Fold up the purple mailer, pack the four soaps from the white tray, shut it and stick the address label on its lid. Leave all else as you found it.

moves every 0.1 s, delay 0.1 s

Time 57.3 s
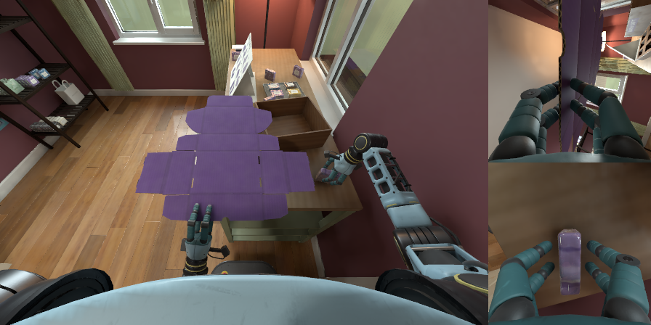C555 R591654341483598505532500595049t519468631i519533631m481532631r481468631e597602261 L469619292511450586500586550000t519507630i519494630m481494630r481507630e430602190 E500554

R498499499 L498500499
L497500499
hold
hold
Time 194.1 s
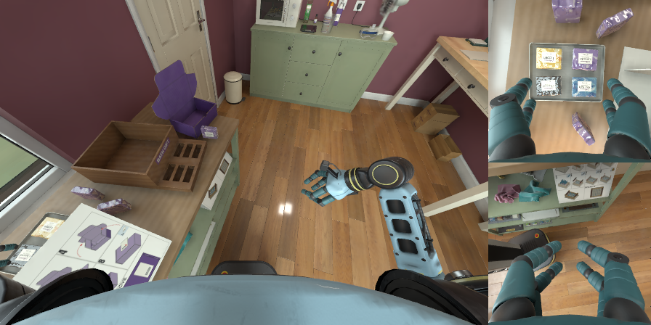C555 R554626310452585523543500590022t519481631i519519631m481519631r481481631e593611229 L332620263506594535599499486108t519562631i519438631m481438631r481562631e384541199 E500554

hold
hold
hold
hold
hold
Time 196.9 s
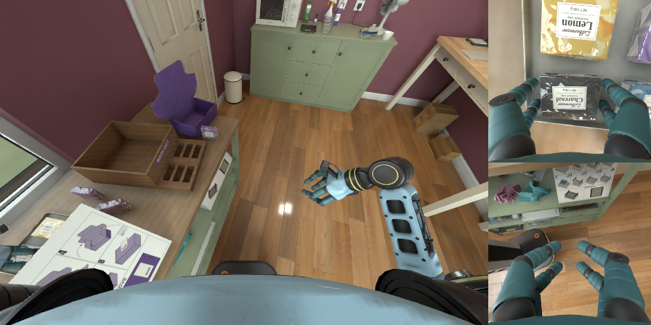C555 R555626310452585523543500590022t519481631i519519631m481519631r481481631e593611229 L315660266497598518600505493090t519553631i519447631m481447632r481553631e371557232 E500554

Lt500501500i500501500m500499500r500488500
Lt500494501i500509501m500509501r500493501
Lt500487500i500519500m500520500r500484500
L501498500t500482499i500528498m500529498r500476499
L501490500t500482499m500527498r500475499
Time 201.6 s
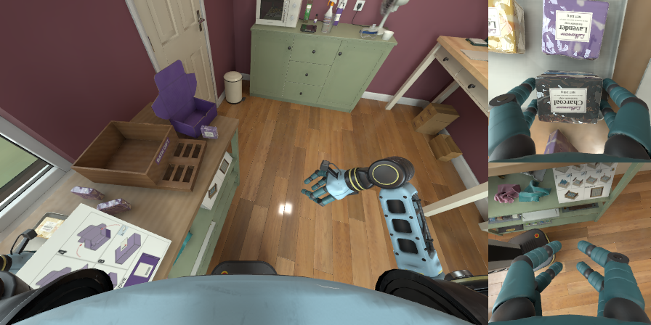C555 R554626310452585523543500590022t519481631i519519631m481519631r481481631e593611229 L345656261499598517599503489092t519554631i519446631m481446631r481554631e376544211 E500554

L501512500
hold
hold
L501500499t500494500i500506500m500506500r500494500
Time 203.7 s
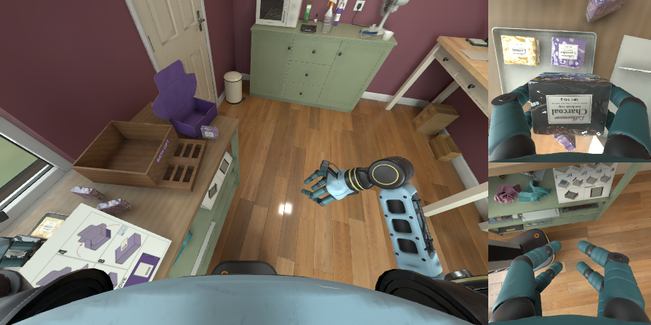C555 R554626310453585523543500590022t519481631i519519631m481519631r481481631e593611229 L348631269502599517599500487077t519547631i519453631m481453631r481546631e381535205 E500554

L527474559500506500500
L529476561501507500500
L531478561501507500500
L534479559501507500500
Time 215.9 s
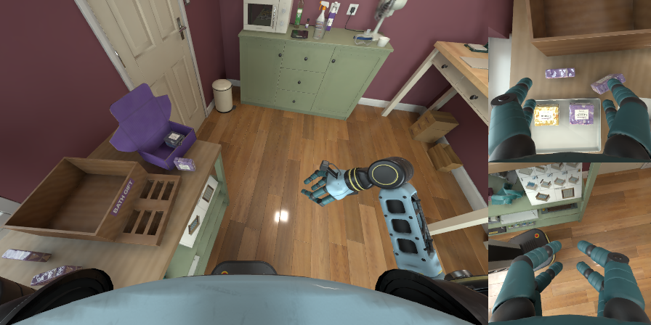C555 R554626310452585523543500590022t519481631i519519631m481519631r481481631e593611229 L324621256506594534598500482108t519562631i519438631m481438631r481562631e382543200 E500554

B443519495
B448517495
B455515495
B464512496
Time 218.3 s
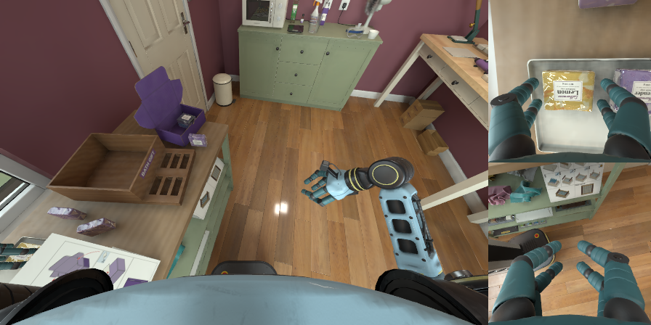C555 R555626310452585523543500590022t519481631i519519631m481519631r481481631e593611229 L313657267495598519599507488089t518553631i519447632m481448631r481553632e372557230 E500554

hold
hold
Lt500494500i500505500m500505500r500493501
Lt500488500i500511500m500511500r500486501
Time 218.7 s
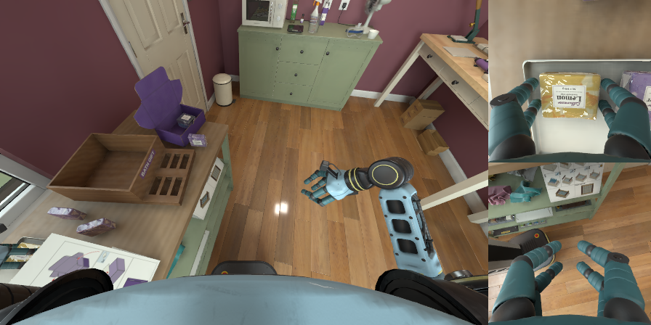C555 R554626310452585523543500590022t519481631i519519631m481519631r481481631e592611229 L312660267495598518599508488089t519553631i519447631m481447631r481554631e371558236 E500554

Lt500488500m500511500
Lt500499500i500498500m500499500r500486501
Lt500501500r500486501
Lt500493500i500510500m500509500r500491501
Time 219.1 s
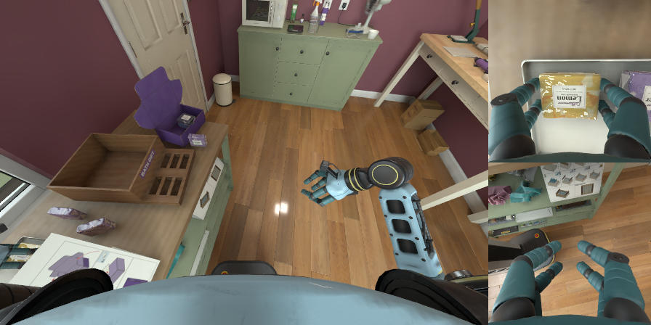C555 R554626310452585523543500590022t519481631i519519631m481519631r481481631e592611229 L312660267495598518599507488081t519548631i519450631m481451631r481549630e371558237 E500554

Lt500486500i500522499m500522499r500484501
Lt500482499i500528498m500528498r500473499
L500500499t500482499i500525498m500525498r500472499
L500492499r500474499
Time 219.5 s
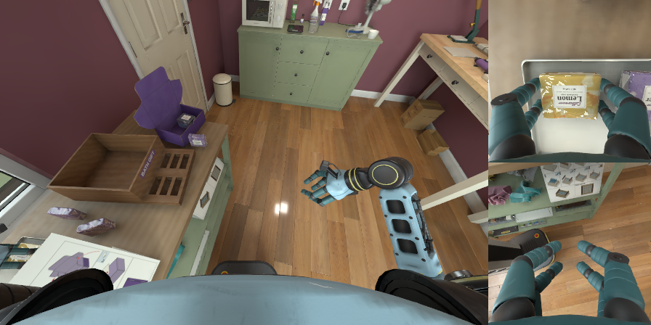C555 R554626310452585523543500590022t519481631i519519631m481519631r481481631e592611229 L312660267495598518599507488077t519547631i519453631m481454631r481548631e371558237 E500554

L501483499r500474499
L506474498r500474498
L512469497
L524473496
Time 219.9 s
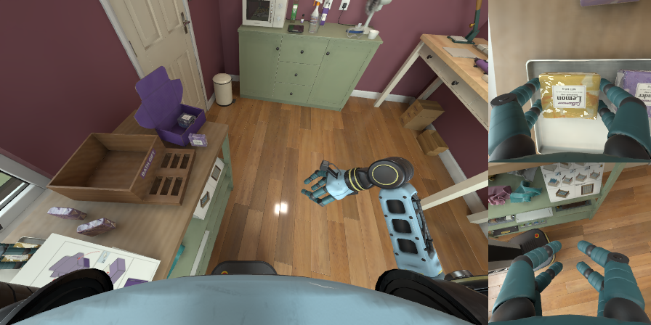C555 R555626310453585523543500590022t519481631i519519631m481519631r481481631e593611229 L314655267495598518599508488077t519546631i519453631m481454631r481547631e372556230 E500554

L535482496
L544491496
L548496496
L550498495
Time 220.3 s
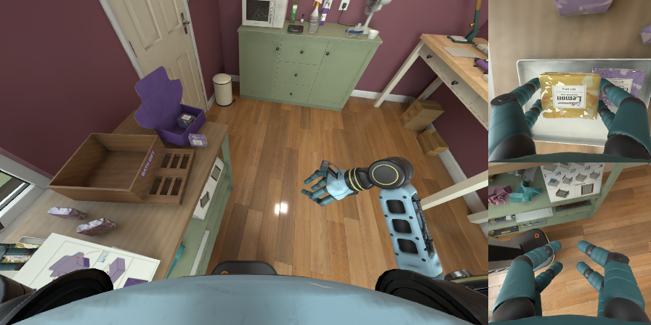C555 R555626310452585523543500590022t519481631i519519631m481519631r481481631e593611229 L324650266493598518599509488077t519546631i519453631m481454631r481547631e374549218 E500554

L549499495
L542499495
L533499496
L520499497
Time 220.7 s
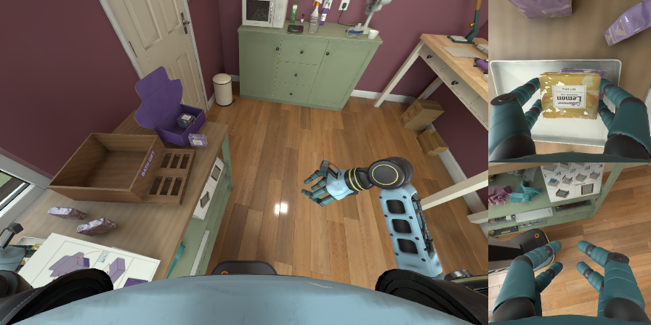C555 R554626310452585523543500590022t519481631i519519631m481519631r481481631e593611229 L339650264493598518599509488077t519546631i519453631m481454631r481547631e376542213 E500554

hold
hold
L502499499
hold
hold
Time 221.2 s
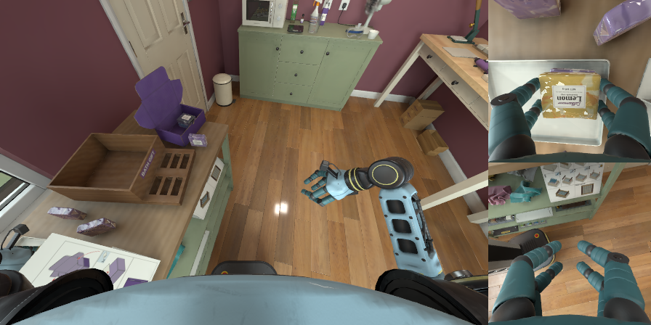C555 R554626310453585523543500590022t519481631i519519631m481519631r481481631e593611229 L342650264494598519599508488077t519546631i519453631m481454631r481547631e377540212 E500554

L501504499t500481499i500528498m500528498r500471498
L501508499t500480499i500529498
L501511500
L501511500t500485500i500522499m500522499r500478499
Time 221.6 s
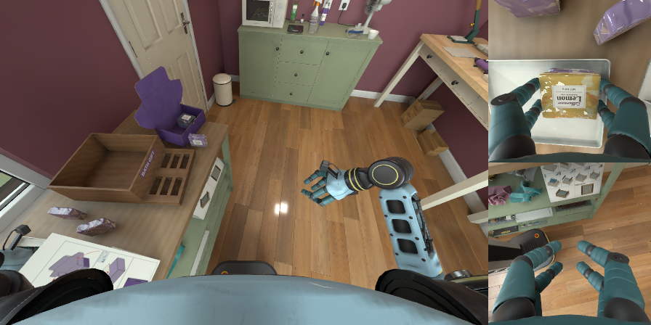C555 R554626310452585523543500590022t519481631i519519631m481519631r481481631e593611229 L342652264494598519599508488077t519546631i519453631m481453631r481547631e377541212 E500554

L501508500t500495500i500507500m500508500r500493500
Lt500501500i500499500m500499500r500501500
L501503499500500501500t500504500i500497500m500497500r500503500
Lt500505500i500496500m500496500r500505500
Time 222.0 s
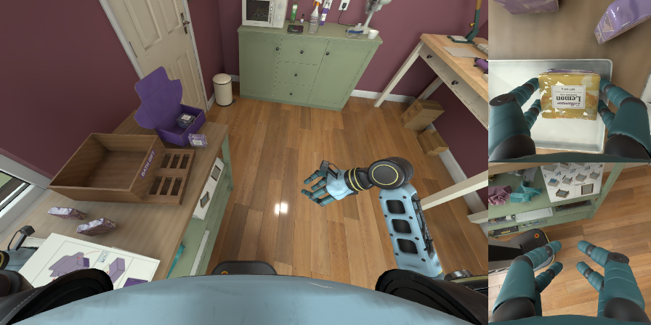C555 R554626310452585523543500590022t519481631i519519631m481519631r481481631e592611229 L342654264494598518599508488080t519547631i519450631m481451631r481548631e375542214 E500554

Lt500508500i500494500m500494500r500507500
Lt500505500i500496500m500496500r500505500
Lt500502500i500499500r500502500
hold
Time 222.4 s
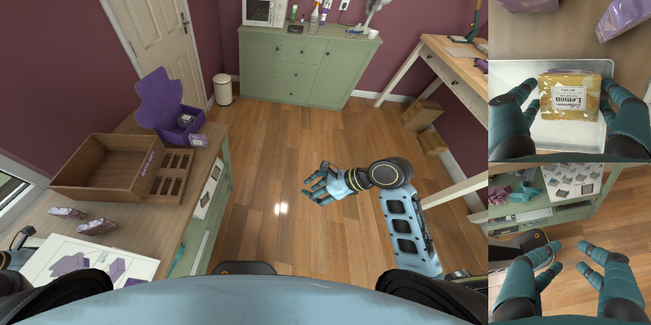C555 R554626310452585523543500590022t519481631i519519631m481519631r481481631e593611229 L342654264494598518599509488092t519554631i519446631m481446631r481554631e376542214 E500554

hold
L500501499
L500507500500500497500
L500513500499500495500
L500517500499500493500
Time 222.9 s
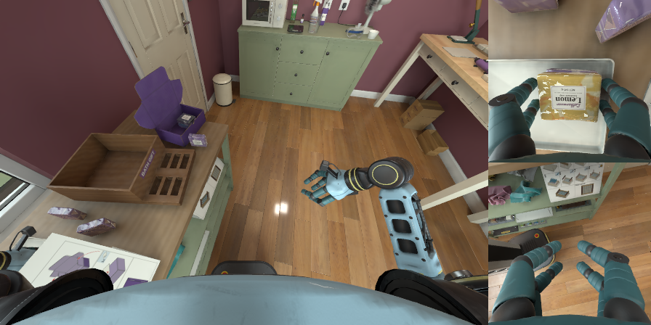C555 R554626310452585523543500590022t519481631i519519631m481519631r481481631e593611229 L342655264494598518599508488091t519554631i519446631m481446631r481554631e375543214 E500554

L500517500499500493500
hold
L500505500
L501501499
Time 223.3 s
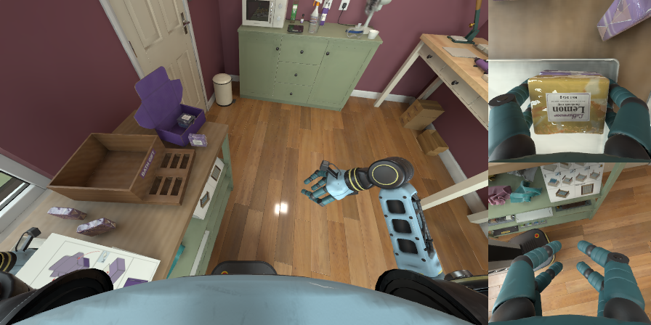C555 R554626310452585523543500590022t519481631i519519631m481519631r481481631e593611229 L342660264501598517599501488091t519554631i519446631m481446631r481554631e374548217 E500554

Lt500494500i500506500m500506500r500494500
Lt500488500i500512500m500512500r500487500
Lt500488500i500512500m500512500
Lt500501500i500505500m500512500r500488500
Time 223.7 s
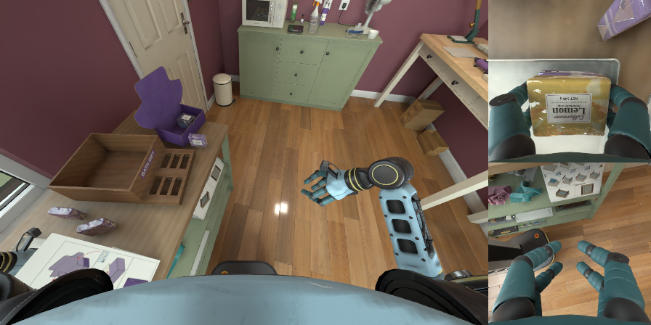C555 R554626310452585523543500590022t519481631i519519631m481519631r481481631e593611229 L342661264502598517599500488081t519549631i519451631m481450631r481550631e374548218 E500554

Lt500493501i500510501m500510501r500492501
Lt500485500i500521500m500520500r500481500
L500498500t500478499i500530497m500529498r500471498
L501490500m500529498
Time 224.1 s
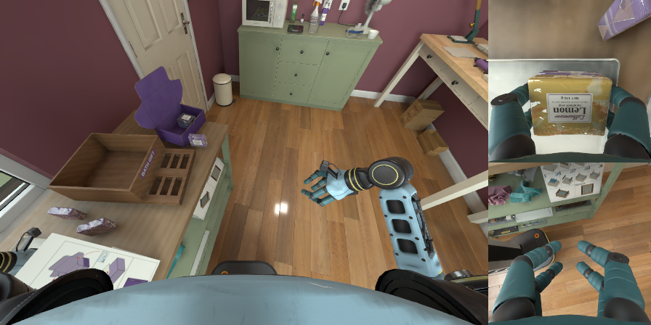C555 R554626310452585523543500590022t519481631i519519631m481519631r481481631e593611229 L342661264502599517599500488077t519547631i519453631m481452631r481546631e374548218 E500554

L500479500m500529498
L501464499e509485478
L501453499
L502445499
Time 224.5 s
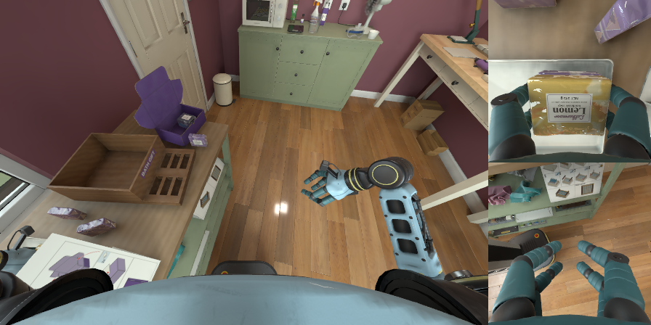C555 R555626310453585523543500590022t519481631i519519631m481519631r481481631e593611229 L342654264502599517599500488077t519546631i519453631m481452631r481546631e375546214 E500554

L503443501500501500500
L506443509500505500500
L510445518500509500500
L518452530500515500500
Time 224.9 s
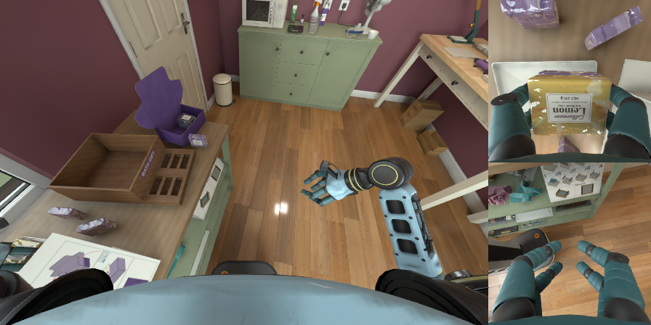C555 R554626310452585523543500590022t519481631i519519631m481519631r481481631e593611229 L343636265502599517599500485077t519546631i519453631m481452631r481546631e379539207 E500554

L524460540500520499500
L528469547500524499500
L530474550500525499500
L532477550501526500500
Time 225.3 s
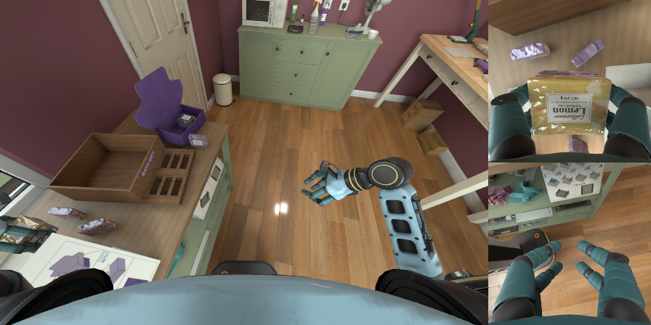C555 R554626310453585523543500590022t519481631i519519631m481519631r481481631e593611229 L350624278506599516593500464077t519546631i519453631m481452631r481546631e380536208 E500554

L535478549501526500500
L539480548501526500500
L543482546501525500500
L548486545501525500500
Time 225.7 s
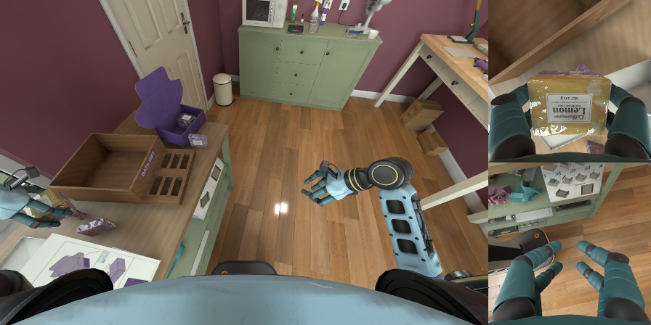C555 R554626310453585523543500590022t519481631i519519631m481519631r481481631e593611229 L361617294510599514579500439077t519546631i519453631m481452631r481546631e376538215 E500554

L553488543500525500500
L557491540500525500500
L561493537500525500500
L564495535501524499500
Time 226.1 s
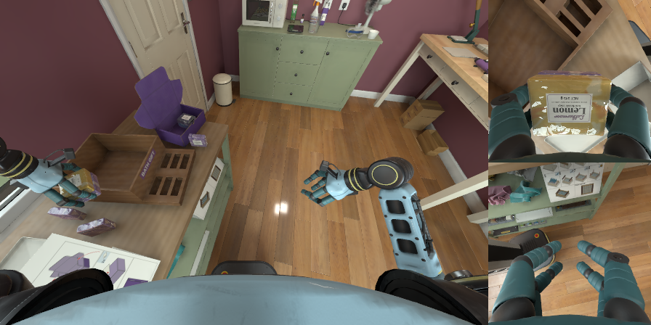C555 R554626310453585523543500590022t519481631i519519631m481519631r481481631e593611229 L376614306513599510562500421077t519546631i519453631m481452631r481546631e373543226 E500554

L566497533501524499500
L567498532501523500500
L567498532501523500500
L567498532501523500500
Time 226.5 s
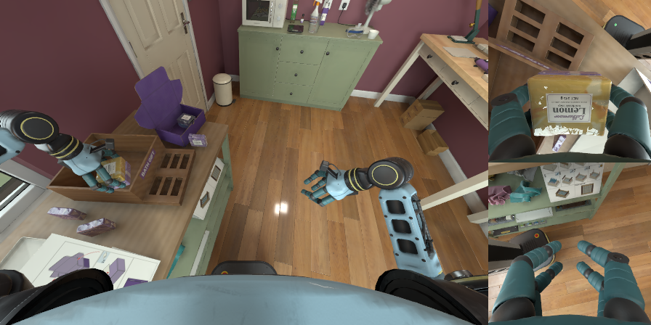C555 R554626310453585523543500590022t519481631i519519631m481519631r481481631e593611229 L399614319516599506535500406077t519546631i519453631m481452631r481546631e371550240 E500554

L566498531500523499500e513526556
L561498528500521499500e517522554
L553498525501518500500e519516549
L541498519501514500500
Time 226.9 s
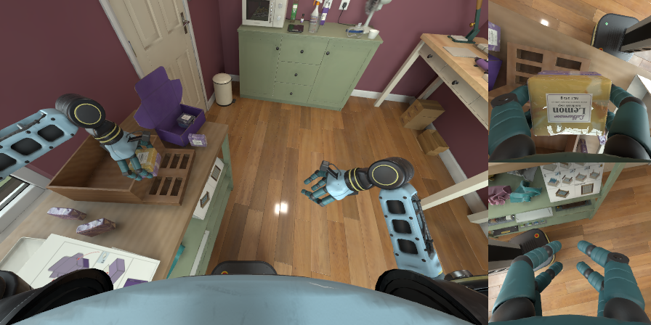C555 R554626310453585523543500590022t519481631i519519631m481519631r481481631e593611228 L420613328517598501511499401077t519546631i519453631m481452631r481546631e375559257 E500554

L530498513501510500500
L518498507501506500500
hold
hold
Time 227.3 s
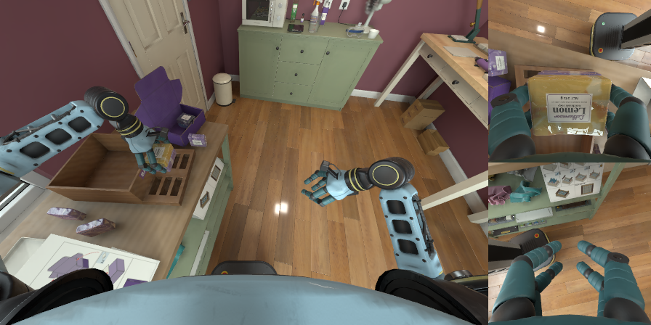C555 R554626310452585523543500590022t519481631i519519631m481519631r481481631e592611228 L429613333517599500499500400077t519546631i519453631m481452631r481546631e379562267 E500554

hold
hold
B501499501
B504496505
B508492511
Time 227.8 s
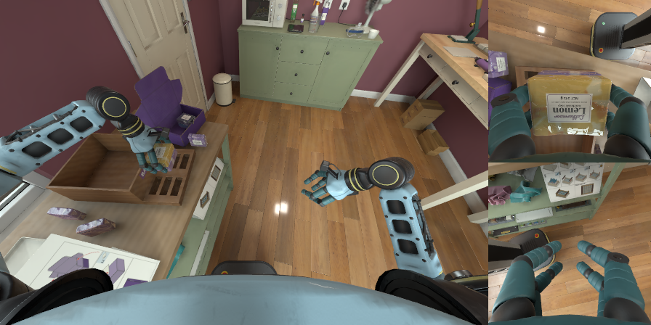C555 R554626310452585523543500590022t519481631i519519631m481519631r481481631e593611228 L430613333517599500499500400077t519546631i519453631m481452631r481546631e380562268 E500554

B513487517
B518482522
L502498500 B522478527
B526474532
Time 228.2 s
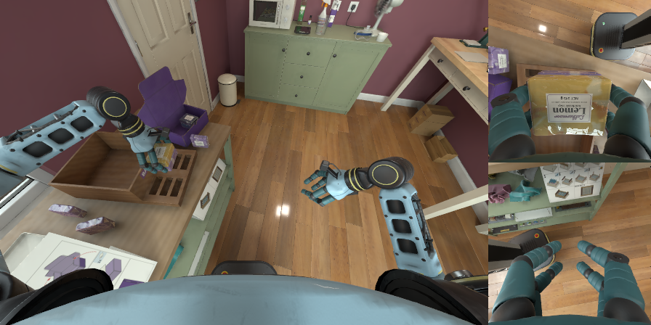C555 R555626310453585523543500590022t519481631i519519631m481519631r481481631e593611229 L430613334517599500499500400077t519546631i519453631m481452631r481546631e380562269 E500554

B530470537
B534467542
B537464547
B540461551
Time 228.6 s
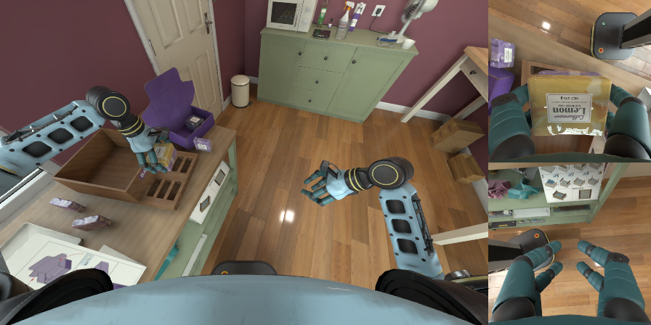C555 R554626310453585523543500590022t519481631i519519631m481519631r481481631e593611229 L429613334517599500499500400077t519546631i519453631m481452631r481546631e380562269 E500554

B544458555
B547456558
B549454561
B551452563
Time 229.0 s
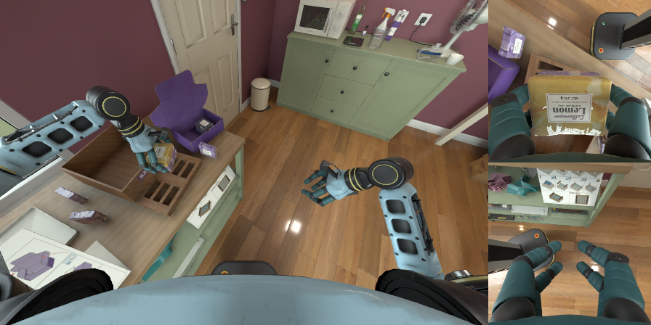C555 R554626310452585523543500590022t519481631i519519631m481519631r481481631e593611229 L429613334517599500499501400077t519546631i519453631m481452631r481546631e380562269 E500554

B553450565
B554449567
B555449568
B556448568
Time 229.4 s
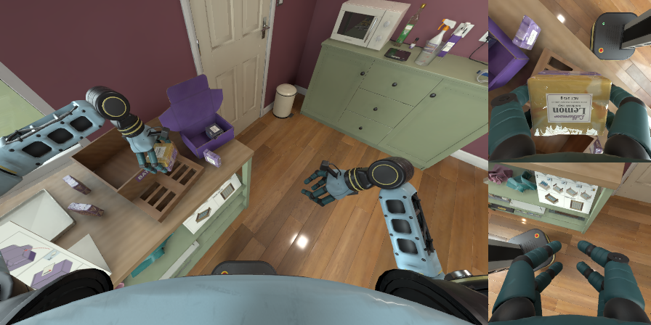C555 R554626310452585523543500590022t519481631i519519631m481519631r481481631e595611234 L429613334517599500499500400077t519546631i519453631m481452631r481546631e381562268 E500554

B556448568
B556448568
B555449568
B554450566
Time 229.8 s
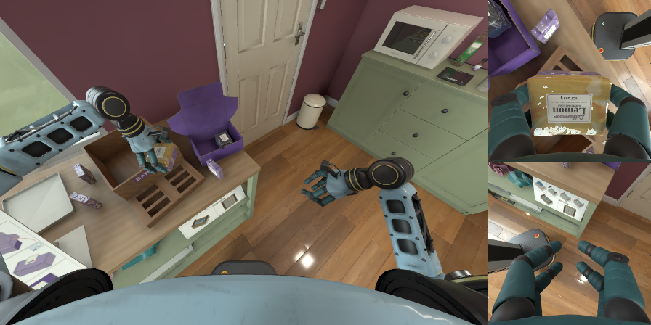C555 R554626310452585523543500590022t519481631i519519631m481519631r481481631e592611229 L429613333517599500499500400077t519546631i519453631m481452631r481546631e379562268 E500554

B552452564
B550453562
B547455559
B545457556
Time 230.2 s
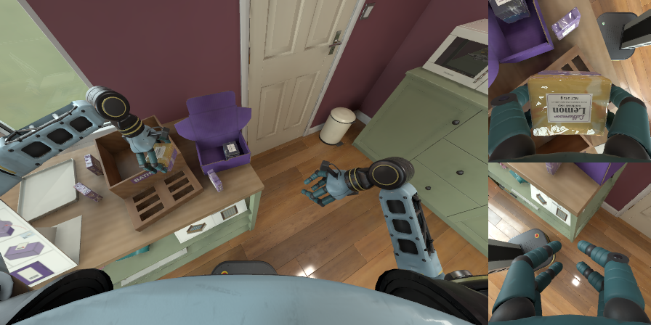C555 R554626310452585523543500590022t519481631i519519631m481519631r481481631e592611228 L429613333517599500499500400077t519546631i519453631m481452631r481546631e379562268 E500554

B542460552
B539463548
B535466544
B531469540
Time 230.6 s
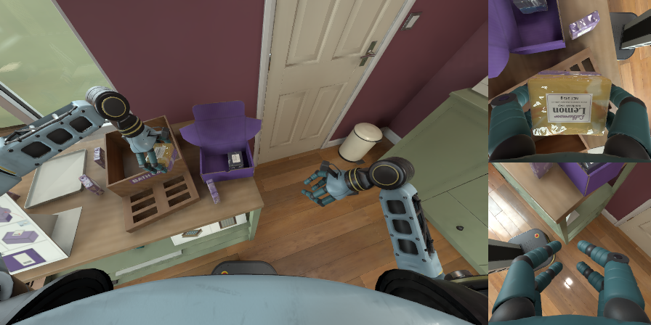C555 R554626309452585523543500590022t519481631i519519631m481519631r481481631e592611228 L429613333517599500499500400077t519546631i519453631m481452631r481546631e379562268 E500554

B527473535
B523477529
B519481524
B515485519
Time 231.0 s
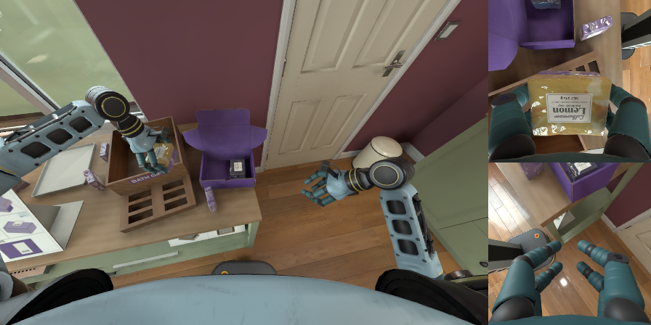C555 R554626309452585523543500590022t519481631i519519631m481519631r481481631e592611228 L429613333517599500499500400077t519546631i519453631m481452631r481546631e379562267 E500554

B510490513
B505494507
hold
hold
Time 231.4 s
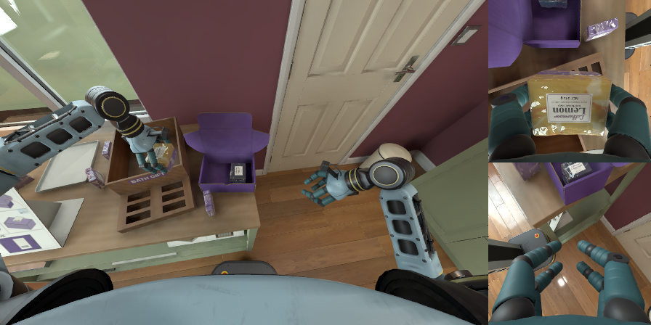C555 R554626309452585522543500590022t519481631i519519631m481519631r481481631e592611227 L429613333517599500499500400077t519546631i519453631m481452631r481546631e379562267 E500554

hold
hold
hold
hold
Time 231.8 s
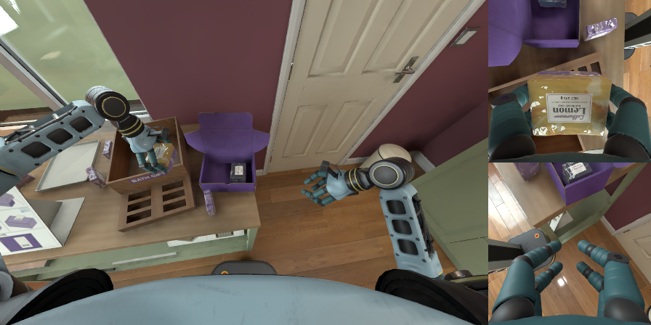C555 R554626310452585523543500590022t519481631i519519631m481519631r481481631e593611229 L429613333517599500499500400077t519546631i519453631m481452631r481546631e380562268 E500554

hold
hold
L509501500
L518504503
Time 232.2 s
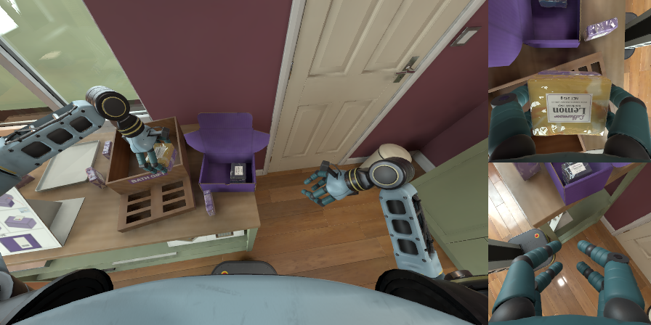C555 R554626310452585523543500590022t519481631i519519631m481519631r481481631e592611228 L429613333517599500499500400077t519546631i519453631m481452631r481546631e380562268 E500554

L532508506
L542511509500499500500
L552514510
L558516512
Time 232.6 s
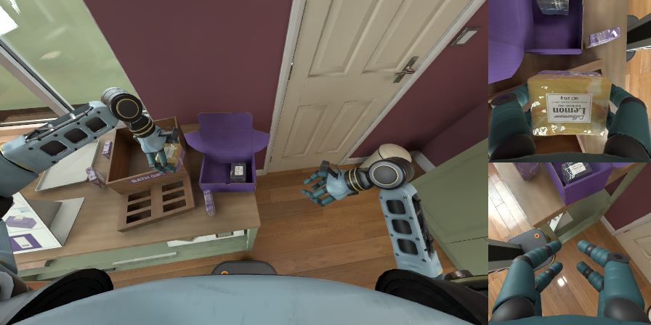C555 R554626310452585523543500590022t519481631i519519631m481519631r481481631e593611228 L437616335517599500499500400077t519546631i519453631m481452631r481546631e383565273 E500554

L561519513
L561522514500499499500
L556530514e540516530
L549537515e539516525
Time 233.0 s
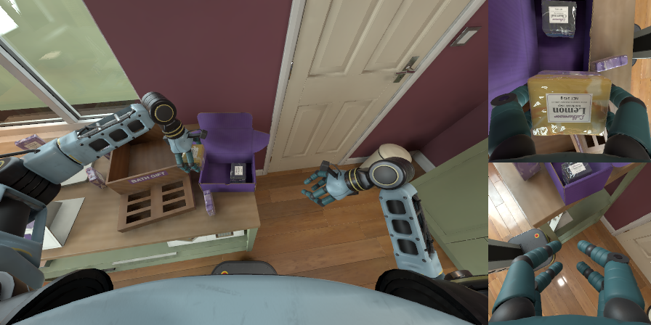C555 R554626310452585523543500590022t519481631i519519631m481519631r481481631e592611228 L456622339517599500500499400077t519546631i519453631m481452631r481546631e394570284 E500554

L537544513
L526547511
L514547507
L506546503
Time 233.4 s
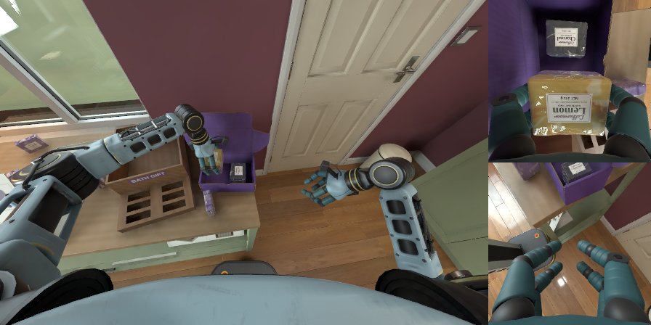C555 R554626309452585523543500590022t519481631i519519631m481519631r481481631e592611228 L470636344517598499501499400077t519546631i519453631m481452631r481546631e405576291 E500554

L501544501
L499543500
L498538499
L498531499
